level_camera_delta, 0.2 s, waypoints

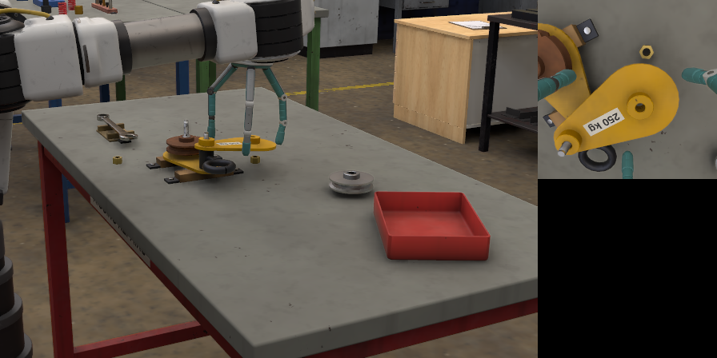R -42 454 1613, -7 100 -7, 89 3 -46, 136, tips 0 -73 200, 67 39 200, -63 37 200. Base. Camera 516, 0 31 95, 100 -1 0

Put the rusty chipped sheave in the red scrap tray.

R500500500500500500498t500500500i496498500m500500500
